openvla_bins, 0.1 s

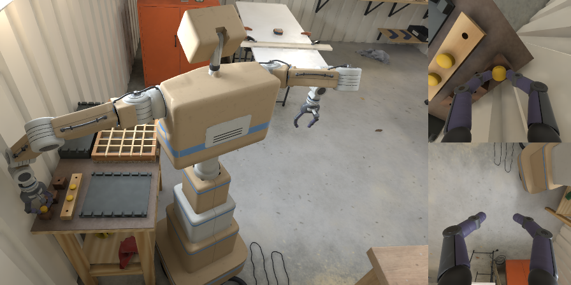R 464 -90 1506, -8 71 70, -99 0 -12, 49, tips 0 -33 146, 0 33 147. L -706 271 1196, -8 71 70, -58 53 -61, 21, tips 0 19 146, 0 -19 146. Base. Camera 1137, 8 -71 -69

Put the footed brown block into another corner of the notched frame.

128 128 128 128 128 128 100 128 128 128 128 128 128 128 126 126 128 128 128 13 128 128 128 128 128 128 128 128 128
